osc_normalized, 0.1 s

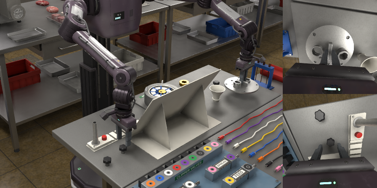R 574 -359 68, 0 0 -100, -100 6 0, 50. L 583 440 80, 0 0 -100, 4 -100 0, 12. Base. Camera 1596 -1192 1013, -65 59 -49, 67 75 1

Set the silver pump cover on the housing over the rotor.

[0.000, 0.000, 0.000, 0.000, 0.000, 0.000, 0.09, -0.043, -0.083, 0.137, 0.000, 0.001, -0.007, 1.00, 0.000, 0.000, 0.000]
